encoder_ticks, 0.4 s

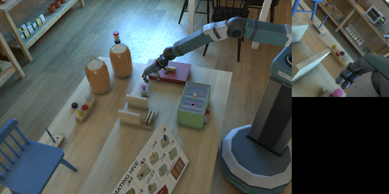R joints 57 71 54 19 -2, 483 -625 972, -2 0 -100, 56 -83 -1, 44, tips 15 17 124, 21 76 125, 4 77 125. Torso joints 796. Base. Camera 1258 187 2065, -44 -51 -74, -69 72 -8
2696,2857,2661,2263,2029,44,15,17,124,21,76,125,4,77,125,796,0,0,2048

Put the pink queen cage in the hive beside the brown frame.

2697,2855,2663,2262,2029,45,15,17,125,21,76,125,4,77,125,796,93,-6,1957
